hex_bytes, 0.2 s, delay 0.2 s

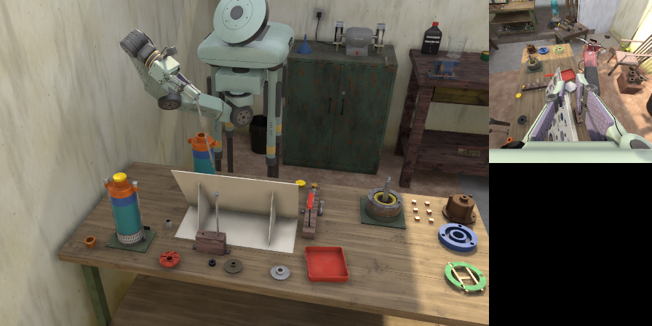R -167 544 1288, 76 55 -34, -41 0 -91, 18. Base. Camera 1142, 0 53 85, 100 0 0

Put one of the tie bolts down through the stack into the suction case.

7795A27C68E3794761EDF800800800
